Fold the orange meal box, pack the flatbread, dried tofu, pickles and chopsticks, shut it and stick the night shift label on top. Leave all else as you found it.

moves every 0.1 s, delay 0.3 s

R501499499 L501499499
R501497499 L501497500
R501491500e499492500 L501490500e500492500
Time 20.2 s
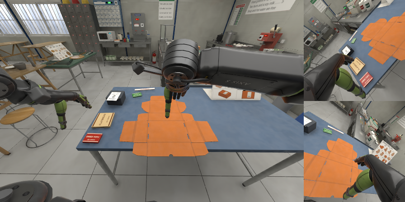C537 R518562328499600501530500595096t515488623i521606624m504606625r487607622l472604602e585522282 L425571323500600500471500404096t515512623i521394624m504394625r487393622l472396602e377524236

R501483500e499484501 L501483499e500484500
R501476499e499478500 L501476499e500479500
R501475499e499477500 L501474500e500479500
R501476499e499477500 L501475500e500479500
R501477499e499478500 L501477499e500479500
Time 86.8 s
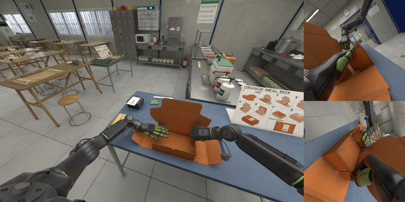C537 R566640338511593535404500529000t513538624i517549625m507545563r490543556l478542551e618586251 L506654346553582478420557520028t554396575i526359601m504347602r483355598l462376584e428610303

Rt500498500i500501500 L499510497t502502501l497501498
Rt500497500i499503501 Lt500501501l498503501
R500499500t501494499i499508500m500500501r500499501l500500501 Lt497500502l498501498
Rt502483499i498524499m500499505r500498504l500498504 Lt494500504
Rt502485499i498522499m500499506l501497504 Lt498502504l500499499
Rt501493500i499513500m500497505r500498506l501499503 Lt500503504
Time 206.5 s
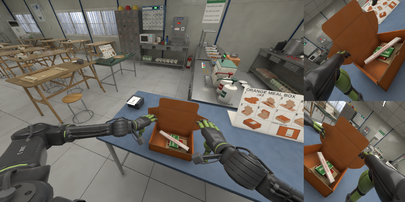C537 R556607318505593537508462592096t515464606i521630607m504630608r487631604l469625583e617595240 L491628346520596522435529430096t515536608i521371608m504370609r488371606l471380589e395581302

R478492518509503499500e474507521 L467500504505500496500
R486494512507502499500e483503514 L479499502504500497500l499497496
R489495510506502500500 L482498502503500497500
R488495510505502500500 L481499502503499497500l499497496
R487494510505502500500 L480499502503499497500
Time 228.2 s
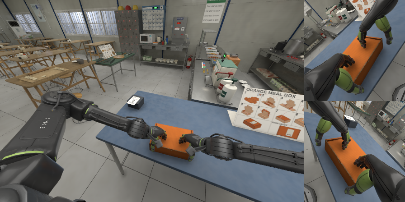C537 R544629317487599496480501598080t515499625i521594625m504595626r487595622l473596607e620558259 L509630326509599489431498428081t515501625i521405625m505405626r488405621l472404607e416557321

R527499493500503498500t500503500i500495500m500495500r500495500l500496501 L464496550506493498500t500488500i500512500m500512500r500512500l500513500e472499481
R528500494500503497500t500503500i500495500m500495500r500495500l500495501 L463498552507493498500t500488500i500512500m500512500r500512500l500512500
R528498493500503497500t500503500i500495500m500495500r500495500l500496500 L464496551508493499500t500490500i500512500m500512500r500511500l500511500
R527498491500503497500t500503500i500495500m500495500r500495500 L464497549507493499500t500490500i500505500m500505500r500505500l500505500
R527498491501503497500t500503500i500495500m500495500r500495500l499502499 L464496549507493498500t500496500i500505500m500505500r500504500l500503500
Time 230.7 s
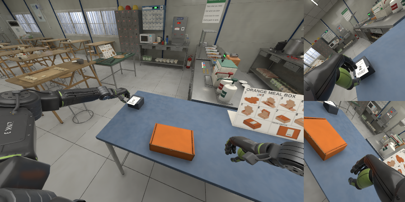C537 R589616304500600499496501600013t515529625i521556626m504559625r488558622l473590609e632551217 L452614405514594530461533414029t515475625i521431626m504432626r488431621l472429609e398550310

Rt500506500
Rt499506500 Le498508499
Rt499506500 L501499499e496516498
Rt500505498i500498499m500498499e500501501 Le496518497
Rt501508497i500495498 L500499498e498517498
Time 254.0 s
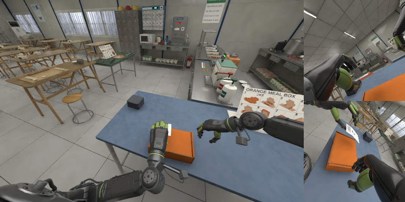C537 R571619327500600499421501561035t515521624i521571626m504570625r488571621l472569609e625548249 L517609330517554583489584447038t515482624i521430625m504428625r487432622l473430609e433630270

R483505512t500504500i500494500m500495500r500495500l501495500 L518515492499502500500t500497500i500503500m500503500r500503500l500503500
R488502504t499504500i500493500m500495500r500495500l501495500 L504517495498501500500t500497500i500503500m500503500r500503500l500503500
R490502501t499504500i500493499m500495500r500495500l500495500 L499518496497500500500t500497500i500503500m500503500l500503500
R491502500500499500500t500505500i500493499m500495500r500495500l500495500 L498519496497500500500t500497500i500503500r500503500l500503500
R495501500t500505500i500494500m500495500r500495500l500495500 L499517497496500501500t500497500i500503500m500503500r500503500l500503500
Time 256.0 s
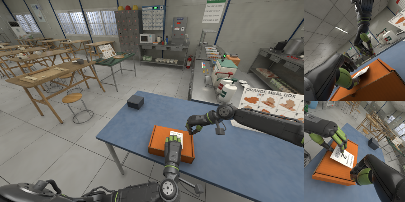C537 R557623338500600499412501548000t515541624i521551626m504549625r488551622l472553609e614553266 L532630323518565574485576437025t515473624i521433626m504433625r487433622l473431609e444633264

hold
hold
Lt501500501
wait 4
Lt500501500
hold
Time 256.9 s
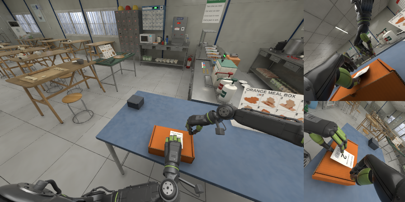C537 R557623338500600499412501548000t515541624i521551626m504549625r488551622l472553609e614553266 L532630323518565574485576437025t515473625i521433626m504433625r487433622l473431609e444633264

hold
hold
Lt500500499
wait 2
Lt499500500
hold
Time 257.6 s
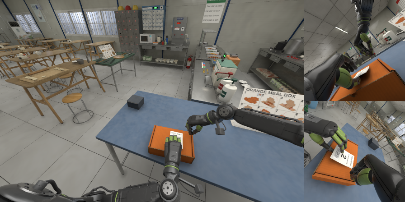C537 R557623338500600499412501548000t515541624i521551626m504549625r488551622l472553609e614553266 L532630323518565574485576437026t515474624i521433626m504433625r487433622l473431609e444633264

Lt499499500
Lt500499500
hold
hold
hold
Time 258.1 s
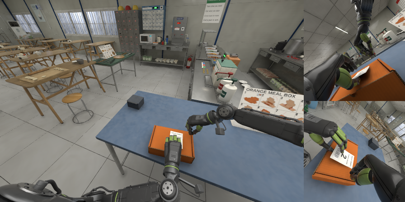C537 R557623338500600499412501548000t515541624i521551626m504549625r488551622l472553609e614553266 L532630323518565574485576437025t514473624i521433626m504433625r487433622l473431609e444633264

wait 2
R475505499498494501500
R452512499495488502500e474510528 Lt501500501
R449515499496491501500
R461514499499497500500
R478512498 L499499500
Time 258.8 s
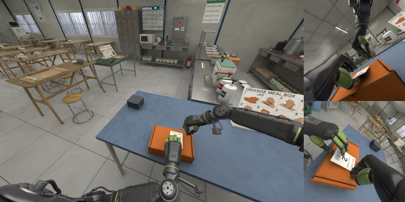C537 R550625338499600497410500543000t515541624i521551626m504549625r488551622l472553609e612554269 L531629324518565574485576437025t515473624i521433626m504433625r487433622l473431609e444633265

R493511498
R500510499 L501500500
R500510499t500505498i500496498
R500510498 L500499501t500500499
hold
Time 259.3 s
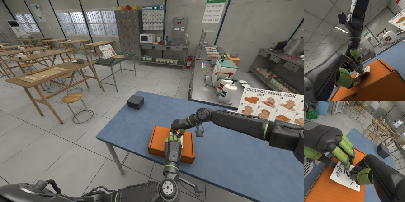C537 R537632338499600495408501538000t516541624i521551626m504549625r488551622l472553609e604558278 L532630324518565574485576437025t515473625i521433626m504433625r487433622l473431609e444633264

hold
hold
L499499498t501500500
L498499496
L498499495t501500500
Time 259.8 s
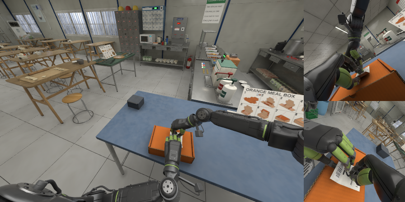C537 R537632339498600495408500538000t516541624i522551625m504549624r488551622l472553609e603559278 L532630325518565574485576437025t515473624i521433626m504433625r487433622l473431609e445633265

L498499494
L498499493
L498498492
hold
hold
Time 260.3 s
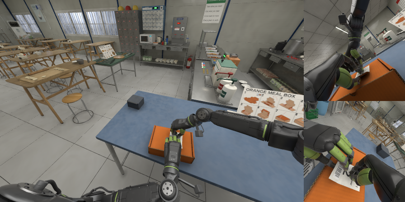C537 R537632338498600495408501538000t516540624i522551625m504548624r488551622l472553609e603559278 L531630323518565574485576437026t516474625i521433626m504433625r487433622l473431609e444633264

Lt499499499
hold
Lt499500500
hold
L500500502
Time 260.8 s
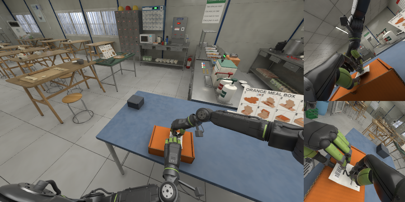C537 R537632339499600495408501538000t516541624i522551625m504548624r488551622l472553609e603559278 L531630322518565574485576437025t515473624i521433626m504433625r487433622l473431609e444633264

L500501502
hold
hold
hold
L498499496e497499502
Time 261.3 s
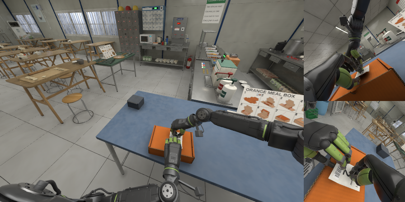C537 R537632339498600495408500538000t516541624i522551625m504548624r488551622l472553609e603559278 L531630322518565574485576437025t515473624i521433626m504433625r487433622l473431609e444633264

L496498492
L495496487498500501500
L494495485496500501500
L496496490
hold
hold
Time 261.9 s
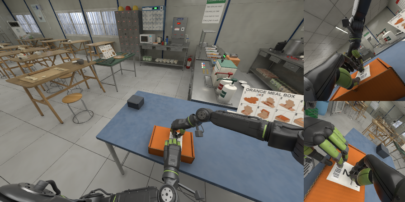C537 R537632339498600495408500538000t516541624i522551625m504548624r488551622l472553609e603559278 L530629318518566573484575436025t515473624i521433626m504433625r487433622l473431609e443633263

hold
R500501499 L493485501497499501500
R501494502 L483470503494497501500
R503492511 L462468514495494501500
R504494517 L441474525497491501500
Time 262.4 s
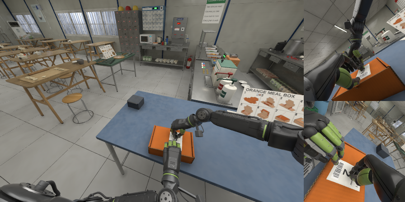C537 R537632338499600495408501538000t516541624i522551625m504548624r488551622l472553609e603559278 L529628316517568571484573434025t515473624i521433626m504433625r487433622l473431609e442633261

R501502512e491504507 L431482531498490500500
R499506505 L431488533498490500500
R500508500 L432491534498490500500
R500508499 L437491532499491500500
R501508498i499497499 L462493520500494500500
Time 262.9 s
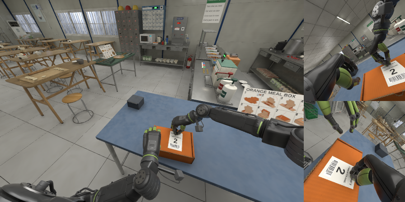C537 R538632343499600494407501538000t515541624i522551625m504549625r488551622l472553609e601560279 L502615327507574567493568427025t515473624i521433626m504433625r487433622l473431609e433632263

R501506498 L488497507
R502499498 L500500501
R501492494
R496491479
R491494463e516483488
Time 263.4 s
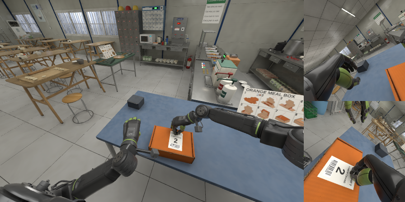C537 R538632344499600495408501538000t515541624i521550625m504548624r488551622l472553609e601561280 L481612339500575566501566425025t515473624i521433626m504433625r487433622l473431609e415625268

R490497456e516483488
R491498459e512486489 Le500500504
R494504475e505494495
R498507491 Le501501502
R500508499t501503499i500497499
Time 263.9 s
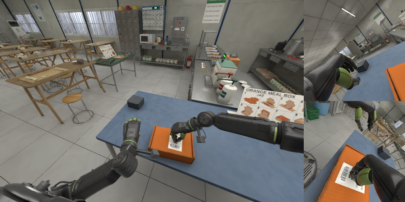C537 R535631329499600495407501538000t515541624i521551625m504549625r488551622l472553609e607555275 L481613338500575566501566425025t515473624i521433626m504433625r487433622l473431609e415625267

R500508500
hold
Rt501505499i499497499
hold
hold
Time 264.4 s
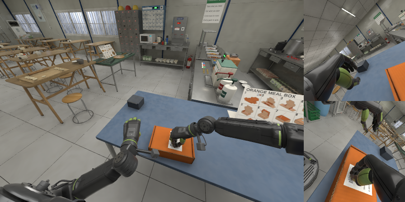C537 R534633325499600495408500538000t515541624i521550625m504548624r488551622l472553609e608553274 L481612339500575566501566425025t515473624i521433626m504433625r487433622l473431609e415624267

hold
R500505498
L500499498
hold
L500499499
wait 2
R502490498
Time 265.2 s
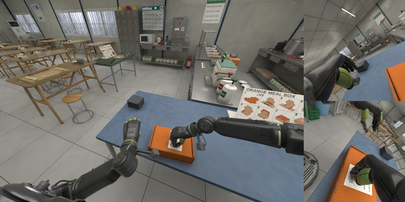C537 R534633325499600495408501538000t515541624i521551625m504548624r488551622l472553609e608553275 L481612338500575566501566425025t515473624i521433626m504433625r487433622l473431609e415624268

R506477496500501500500i500497499m500501501r500501500 Lt500506500i500494500m500494500r500494500l500494500
R521472490503511501500t500492502i501509502m500513503r499512503l498511502 Lt500518500i500482500m500482500r500482500l500482500
R537477481504522502500t500469503i501530503m499533504r499529504l496529502 Lt500529500i500472500m500476500r500473500l499474497
R544479476505526503500t500455501i501541501m500543501r500541501l499541497e534476449 Lt501525501i500477500m500473500r500476500l500477495
R543480475505526503500t500461498i499538498m500538498r501537497l502533494e535496442 Lt500518500i500486500r500483499l500487495
R542481477505527503500i499523497l503518494e532509438 Li500493499
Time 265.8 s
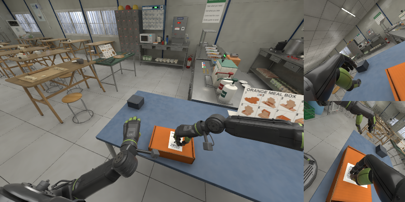C537 R540625322498600498413499548003t515538625i521555627m504556627r487558623l471559611e612548269 L481612338500575566501566425048t515484625i521421626m504421626r487421622l472418610e415624267

R543481479505528503500l502508496 Ll500498499
R542481479505527503500i500503499r500503499
R539482479504525502500
R524489487503516501500
hold
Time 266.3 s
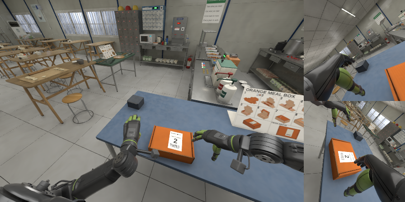C537 R564614310493599511448487584092t515494624i521600626m504600626r488600622l472598606e629546236 L481612338500575566501566425092t515507625i521400625m504399626r487399621l473402605e414624267

hold
hold
R499499500
hold
hold
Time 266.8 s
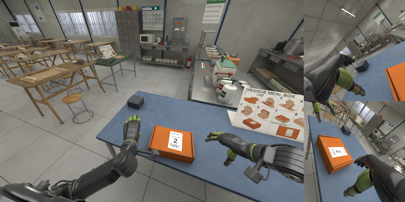C537 R573611306494599516465483592092t515493624i521600625m504600626r488601621l473598606e632550219 L481612338500575566501566425093t515507624i521400625m504399626r487399621l472400604e414624268

L499499498
hold
hold
L499499500
hold
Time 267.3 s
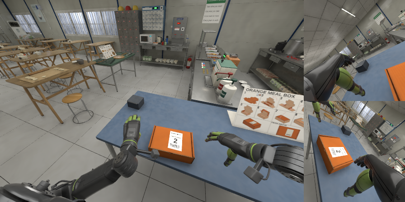C537 R573611306494599516465483592092t515493624i521600625m504600626r488601621l473598606e632550219 L481612338500575566501566425093t515507624i521400625m504399626r487399621l472400604e414624268

hold
hold
hold
hold
hold
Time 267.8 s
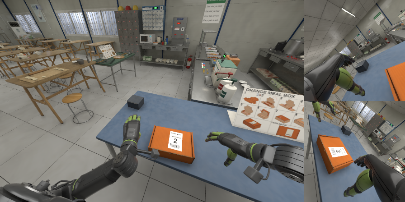C537 R573611306494599516465483592092t515493624i521600625m504600626r488601621l473598606e632550219 L481612338500575566501566425093t515507624i521400625m504399626r487399621l472400604e414624268

hold
hold
hold
hold
hold
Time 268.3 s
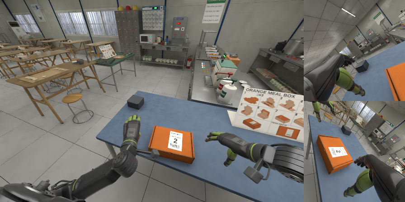C537 R573611306494599516465483592092t515493624i521600625m504600626r488601621l473598606e632550219 L481612338500575566501566425093t515507624i521400625m504399626r487399621l472400604e414624268

done
